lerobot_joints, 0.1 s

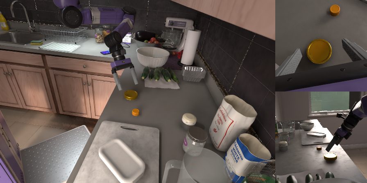R joints 2 92 109 142 137 62 -72, 456 -413 75, 4 -56 -83, -100 -8 1, 105. Torso joints 469. Camera 11 -1025 509, 55 65 -53, 79 -61 7
{"j1.pos": 1.8, "j2.pos": 92.3, "j3.pos": 108.9, "j4.pos": 141.9, "j5.pos": 137.0, "j6.pos": 62.0, "j7.pos": -72.1, "grip.pos": 95, "t1.pos": 469.1}

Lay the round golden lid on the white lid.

{"j1.pos": -0.9, "j2.pos": 92.4, "j3.pos": 109.8, "j4.pos": 142.7, "j5.pos": 137.4, "j6.pos": 60.7, "j7.pos": -70.6, "grip.pos": 95, "t1.pos": 469.0}
